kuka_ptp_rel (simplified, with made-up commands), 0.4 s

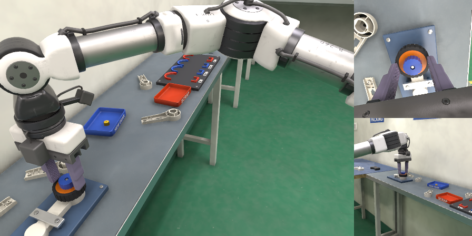R joints 31 105 -96 72 106 -89 139, 857 50 65, 0 -1 -100, -99 17 0, 47. Torso joints 518. Camera 585 346 424, 16 -81 -56, -99 -17 -3

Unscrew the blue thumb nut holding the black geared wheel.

GRIP(1.4)
